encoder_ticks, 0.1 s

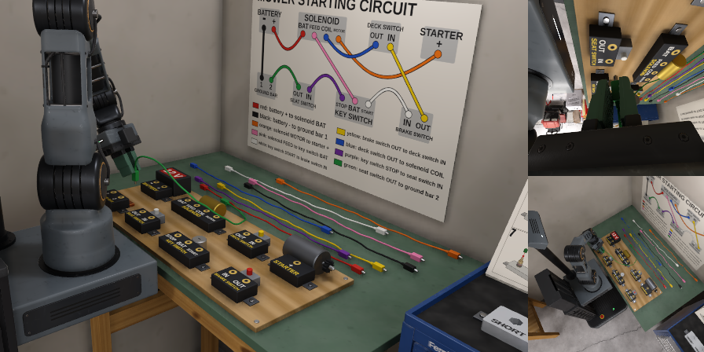R joints -55 1 134 -26 65 140, 265 167 990, 17 -45 -88, 94 35 0, 12. Torso joints 492. Base. Camera -314 -972 1448, 62 70 -35, 76 -65 4
1417,2060,3573,1754,2785,3643,12,492,0,0,2048

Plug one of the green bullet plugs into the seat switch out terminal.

1435,2088,3607,1730,2723,3662,0,492,0,0,2048
